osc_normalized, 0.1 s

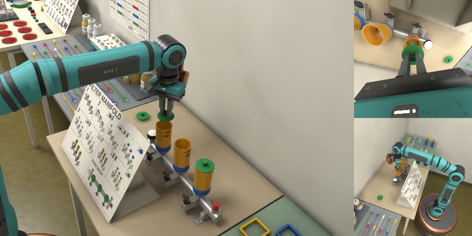R 449 -445 237, 0 0 -100, 25 97 0, 15. Base. Camera -437 -614 901, 79 12 -61, 19 -98 5

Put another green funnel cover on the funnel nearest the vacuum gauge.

[-0.001, 0.001, -0.005, 0.000, 0.000, 0.000, 0.78, 0.000, 0.000, 0.000]
